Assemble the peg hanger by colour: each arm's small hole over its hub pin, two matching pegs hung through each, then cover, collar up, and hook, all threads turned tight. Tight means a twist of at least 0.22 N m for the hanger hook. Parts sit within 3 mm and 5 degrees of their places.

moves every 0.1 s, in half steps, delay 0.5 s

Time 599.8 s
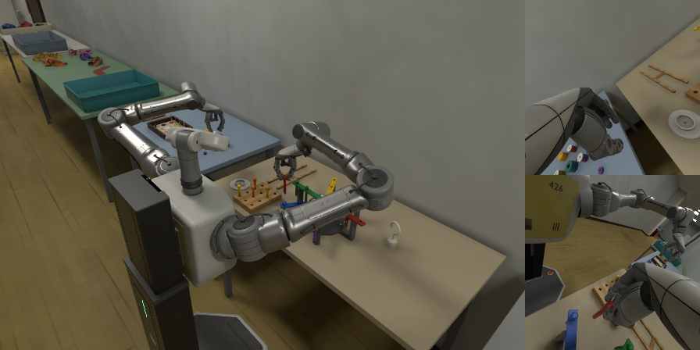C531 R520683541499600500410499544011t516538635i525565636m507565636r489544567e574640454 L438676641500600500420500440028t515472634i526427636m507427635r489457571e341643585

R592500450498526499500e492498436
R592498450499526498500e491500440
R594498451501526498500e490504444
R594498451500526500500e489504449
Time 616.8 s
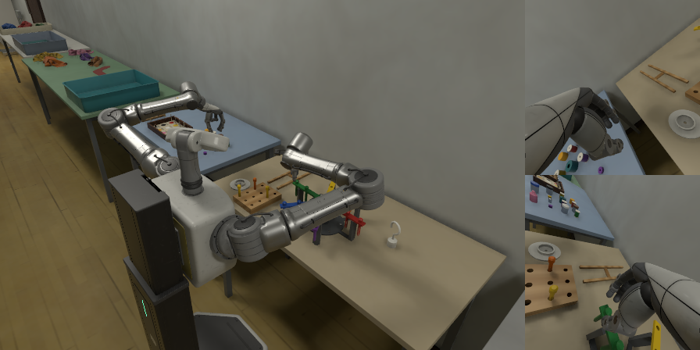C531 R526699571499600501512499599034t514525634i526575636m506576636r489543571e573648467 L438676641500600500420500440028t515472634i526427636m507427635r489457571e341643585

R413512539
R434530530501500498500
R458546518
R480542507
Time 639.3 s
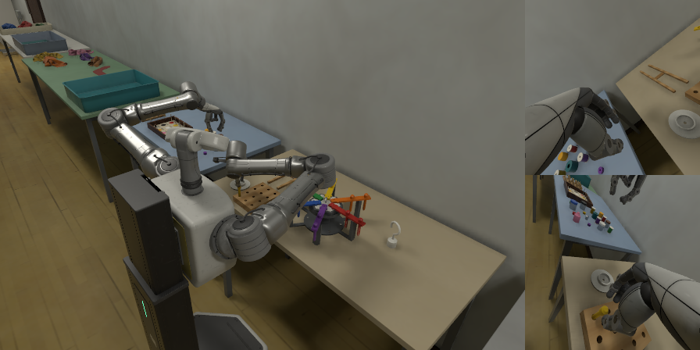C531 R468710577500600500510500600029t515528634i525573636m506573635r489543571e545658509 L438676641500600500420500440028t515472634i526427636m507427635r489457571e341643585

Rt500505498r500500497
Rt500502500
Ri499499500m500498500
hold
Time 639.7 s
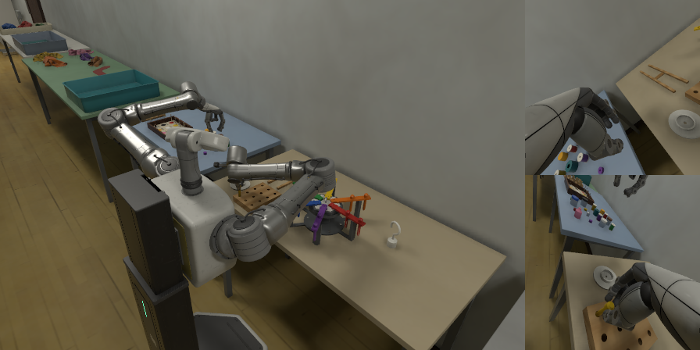C531 R468716577500600500510500600013t516536634i525565636m506565635r489543571e546662509 L438676641500600500420500440028t515472634i526427636m507427635r489457571e341643585

Rt500501500
hold
hold
hold
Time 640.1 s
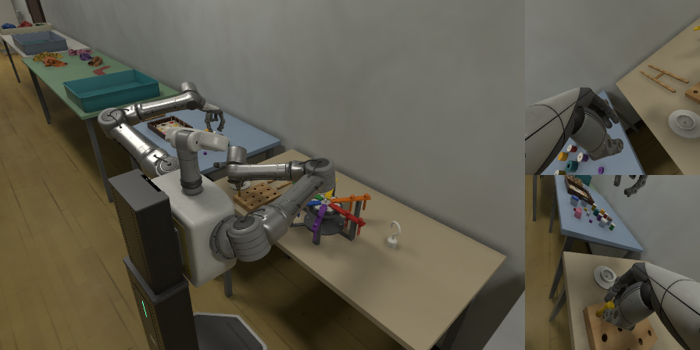C531 R468716577500600500510500600011t516536634i526564635m507563635r489543568e546662509 L438676641500600500420500440028t515472634i526427636m507427635r489457571e341643585

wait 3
R501488496
R501472496
R499448498
R499426498e495444495
R503406497
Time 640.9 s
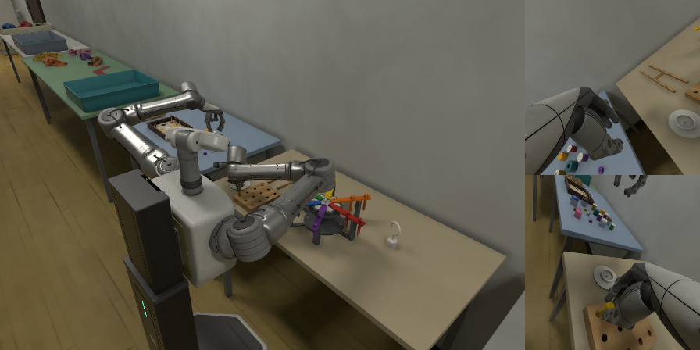C531 R468716577500600500510500600011t516536635i525564635m507563635r489543568e546662509 L438676641500600500420500440028t515472634i526427636m507427635r489457571e341643585

R511396497
R533406499500498500500
R556428498
R583456499500498500500
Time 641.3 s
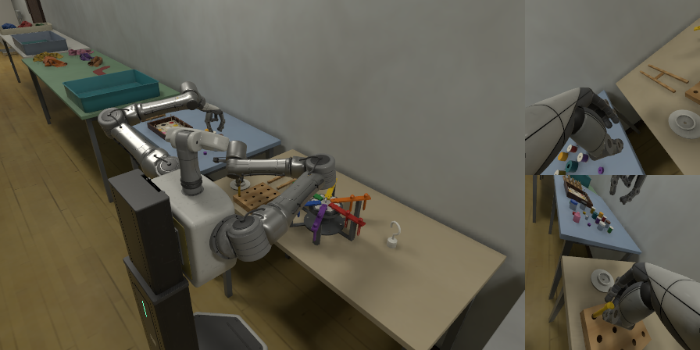C531 R468708577500600500510500599011t516535635i525564635m507563635r489543568e546658509 L438676641500600500420500440028t515472634i526427636m507427635r489457571e341643585

R601478500500496500500
R608492500500494500500
R610496500
R610498500500496500500
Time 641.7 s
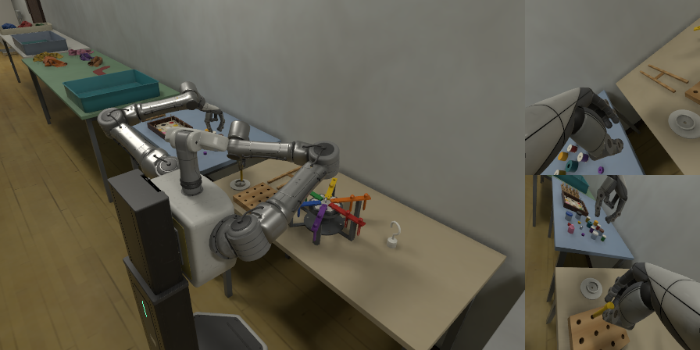C531 R473688577500600500509500600011t516535635i525564635m507563635r489543568e547644505 L437676641500600500420500440028t515472634i526427636m507427635r489457571e341643585

R608500500500496500500
R610500500501496498500e532512451
R608498500501496498500
R608496500501496498500
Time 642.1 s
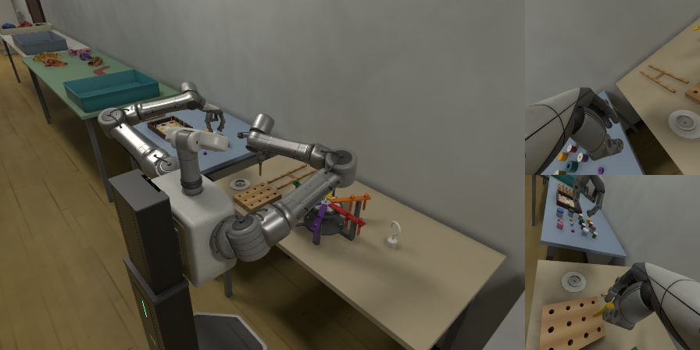C531 R495683578500600500506500600011t516535635i525564635m507563635r489543568e558645493 L438676641500600500420500440028t515472634i526427636m507427635r489457571e341643585

R610498500500496500500
R610498500500496500500
R610498498501496498500
R608498498501496498500
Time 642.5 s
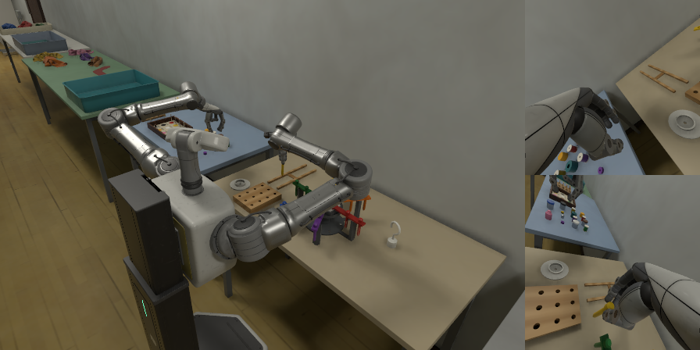C531 R520683578500600500503500600011t516535635i525564635m507563635r489543568e567649480 L438676641500600500420500440028t515472634i526427636m507427635r489457571e341643585

R604498499500496500500
R587500500500496500500
R568502500
R544506499e500504500
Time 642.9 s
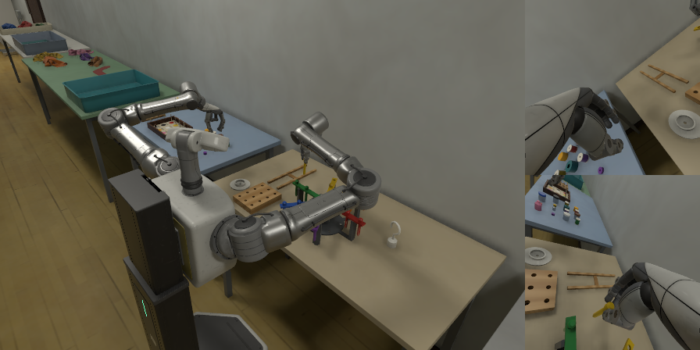C531 R544683579500600500499500600011t516535635i525564635m507563635r489543568e572652472 L438676641500600500420500440028t515472634i526427636m507427635r489457571e341643585

R519512497502500499500e501504502
R505508495
R501502496
hold
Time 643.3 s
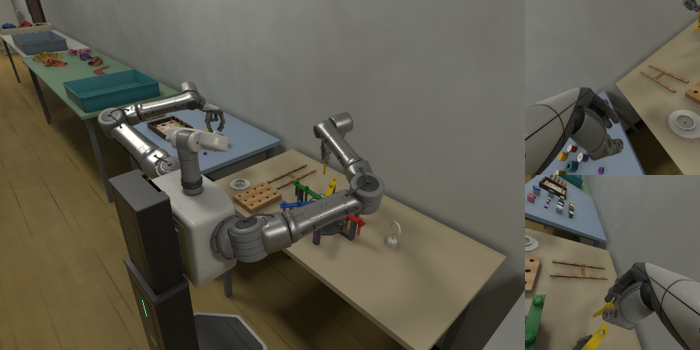C531 R565684580499600499496501600011t516535635i525564635m507563635r489543568e573655469 L438676641500600500420500440028t515472634i526427636m507427635r489457571e341643585

hold
R511504490501498498500
R523510483
R523512483501500498500
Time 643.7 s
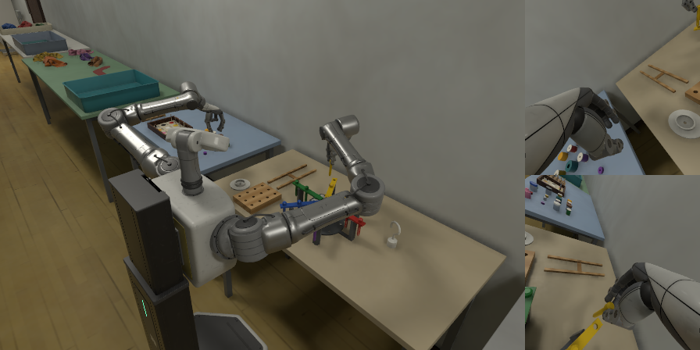C531 R570686580500600500496500600011t516535635i525564635m507563635r489543568e574656469 L438676641500600500420500440028t515472634i526427636m507427635r489457571e341643585

R513512489
R503508495499500498500
R501504496
R499504498
R499506498
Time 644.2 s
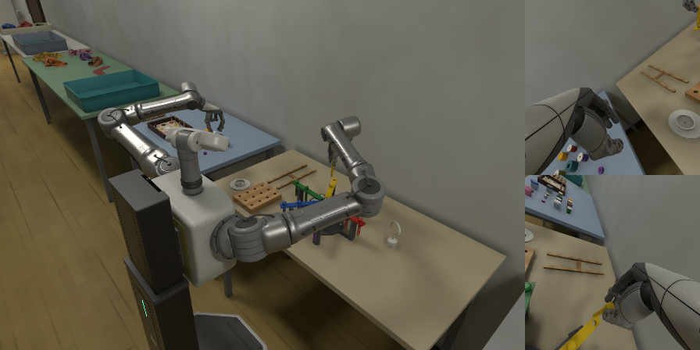C531 R572687579501600500495500600011t516535635i525564635m507563635r489543568e575657467 L438676641500600500420500440028t515472634i526427636m507427635r489457571e341643585

R501512496
R501520496
R501530498
R499540498
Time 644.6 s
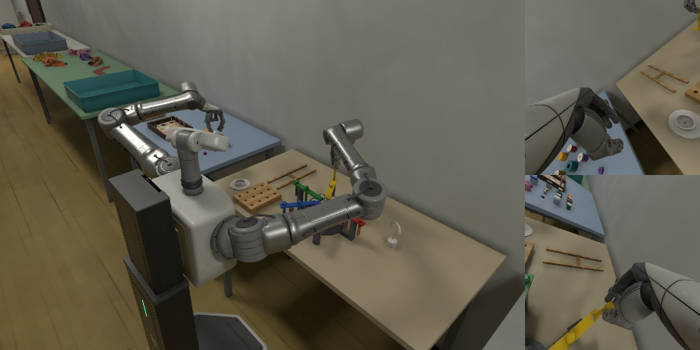C531 R574689577502600500495500600011t516535635i525564635m507563635r489543568e575658466 L438676641500600500420500440028t515472634i526427636m507427635r489457571e341643585

R499544496
R501542496
R501532498
R499522498
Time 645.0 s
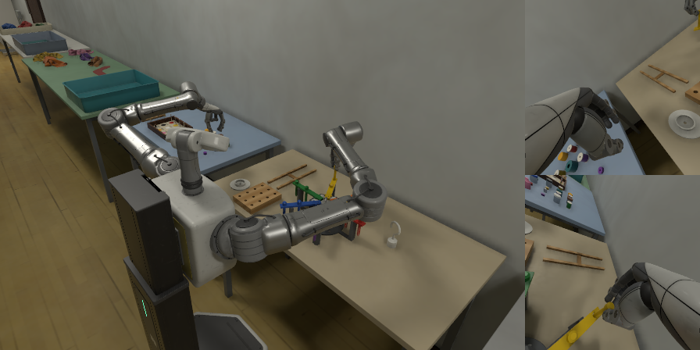C531 R574692577502600500495500600011t516535635i525564635m507563635r489543568e575659466 L438676641500600500420500440028t515472634i526427636m507427635r489457571e341643585

R499512496
R501506496
hold
hold
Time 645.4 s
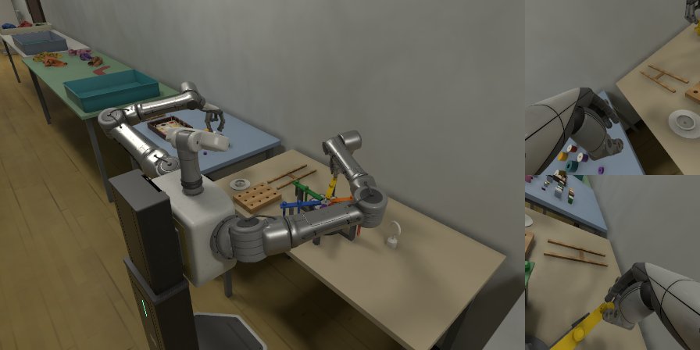C531 R574702577502600500495500600011t516535635i525564635m507563635r489543568e576665465 L438676641500600500420500440028t515472634i526427636m507427635r489457571e341643585

hold
R499498498m500499500
R499500498t500501500i500499500m500499500
Rt500499500i500501500m500501500
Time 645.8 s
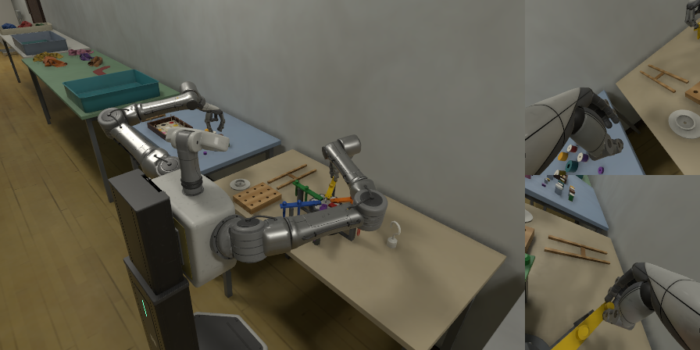C531 R574705577502600500495500600011t516535635i525564635m507563635r489543568e576667465 L438676641500600500420500440028t515472634i526427636m507427635r489457571e341643585

Rt500499500
R499488496t500498500i500502500m500502500e499490504
R499474496i500502500m500502500e498482499
R499452498t499496500i500505500m500506500r500500501e496476507
R499432496t499494500i500508500m500508500r500500502e494466507
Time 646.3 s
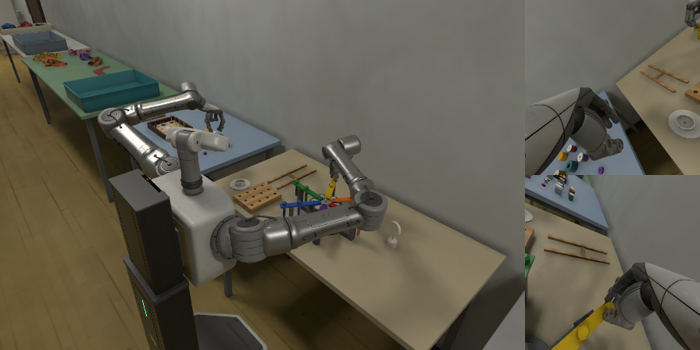C531 R574706577502600500495500600012t516535635i525564635m507563636r489543568e576667465 L438676641500600500420500440028t515472634i526427636m507427635r489457571e341643585

R501418488t499493499i500509500m500509500r500500502e496458501
R505420472r500500502e499460489
R512438447i501503500e506468460
R517462422
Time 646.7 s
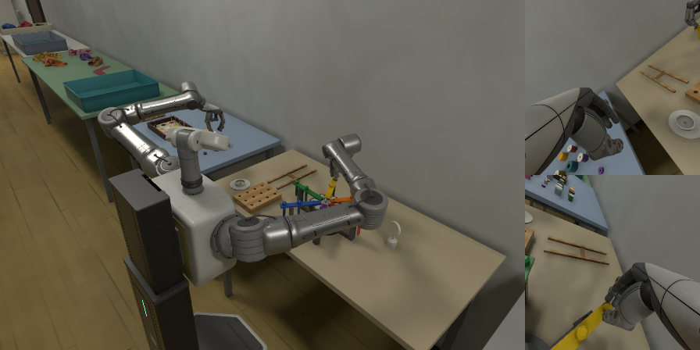C531 R574703577502600500495500600015t516533635i525565635m507565636r489543568e576665465 L438676641500600500420500440028t515472634i526427636m507427635r489457571e341643585

R521478404500502500500
R522488396
R520494394499500502500
R520494394499500502500
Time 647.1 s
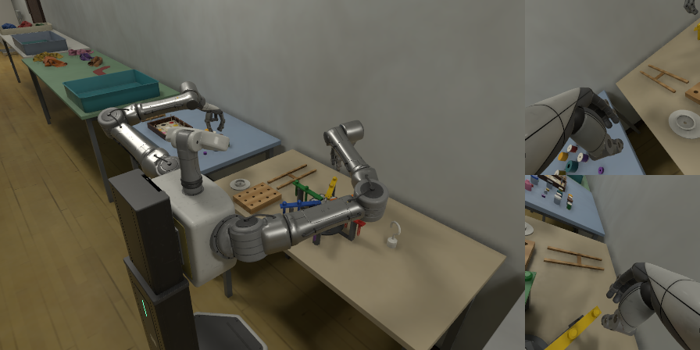C531 R575687575502600500495500600032t515526634i525575635m507575636r489543570e576657463 L438676641500600500420500440028t515472634i526427636m507427635r489457571e341643585

R522494394499502502500e497492404
R522494394
R523494392
R523496392
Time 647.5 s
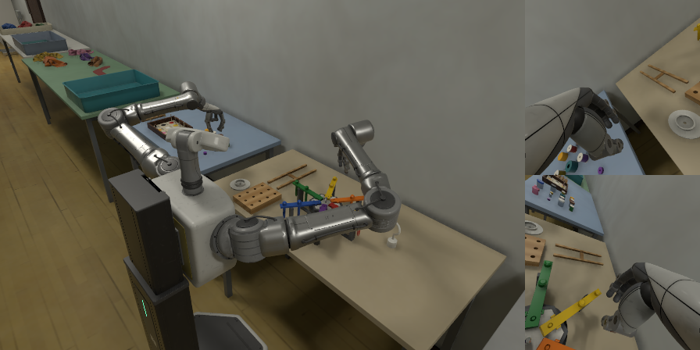C531 R579682556503600501496500600034t514526634i526576635m507575636r489543571e579654445 L438676641500600500420500440028t515472634i526427636m507427635r489457571e341643585

R522496394497502503500
R522494396
R522494396
R522494394
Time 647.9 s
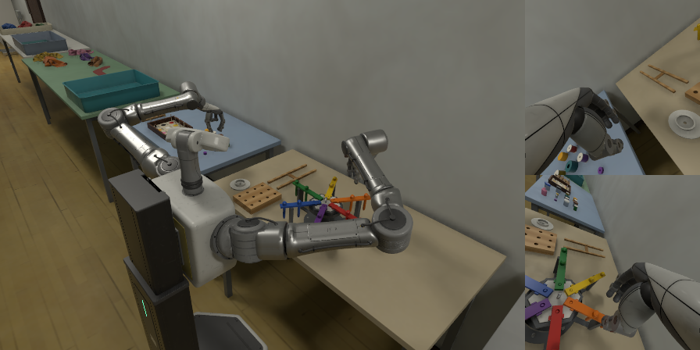C531 R584680533502600501497499600034t514526634i526576635m507575636r489543571e579653423 L438676641500600500420500440028t515472634i526427636m507427635r489457571e341643585

R523494392e455480422
R523494392499502502500e449472426
R522494394
R522494396
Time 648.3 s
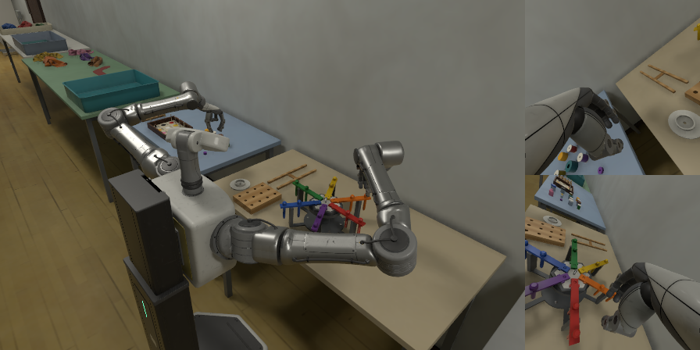C531 R589679511501600501498500600034t514526634i526576635m507575636r489543571e574652402 L438676641500600500420500440028t515472634i526427636m507427635r489457571e341643585

R522494396
R522494394
R522492396498502501500
R521492400
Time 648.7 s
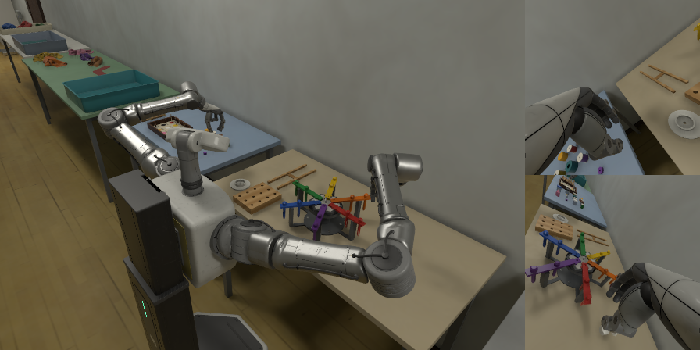C531 R594678488501600501498499600034t514526634i526576635m507575636r489543571e563647384 L438676641500600500420500440028t515472634i526427636m507427635r489457571e341643585

R516494409
R514496425
R510496449
R506496469500502500500
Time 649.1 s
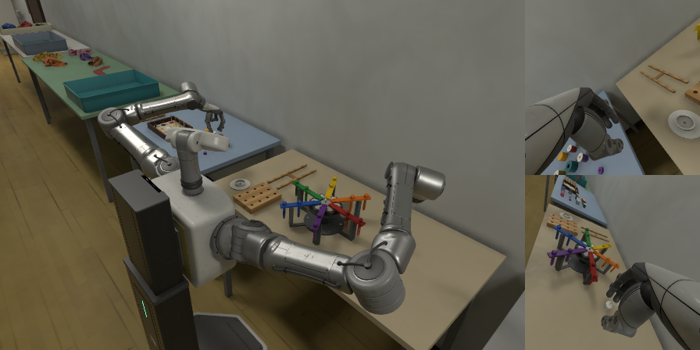C531 R599677465501600501499499600034t514526634i526576635m507575636r489543571e551642371 L438676641500600500420500440028t515472634i526427636m507427635r489457571e341643585

R502498486
hold
hold
hold
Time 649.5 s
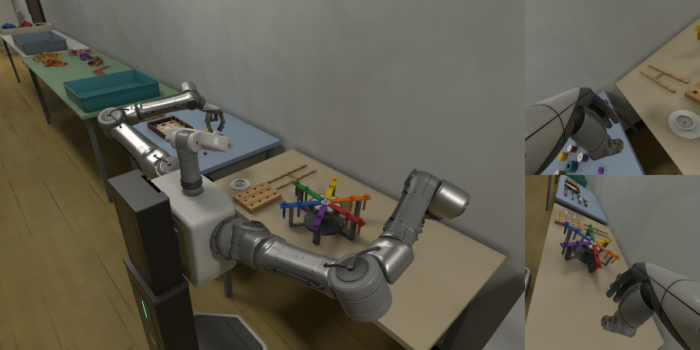C531 R603676445500600500499500600034t514526634i526576635m507575636r489543571e541637364 L438676641500600500420500440028t515472634i526427636m507427635r489457571e341643585

hold
hold
R496498499
hold
hold
